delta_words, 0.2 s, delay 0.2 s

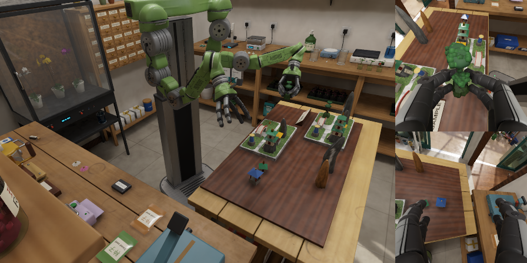R 120 492 816, 31 71 -63, -61 -36 -70, 126, tips 18 -74 147, 18 74 147, -18 74 147, -18 -74 147. L 449 581 1214, -31 71 -63, -89 1 45, 3, tips 18 12 143, 18 -7 141, -18 -23 146, -18 23 146. Base. Camera 793, -3 55 84, 100 5 0

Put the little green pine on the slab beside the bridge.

R left 2 down 1 near 3 tipaway 0t500500500i500500500m500500500r500500500 L left 2 near 3 tipaway 0 close 1t500499500i500500500m500517494r500483494 B501499499
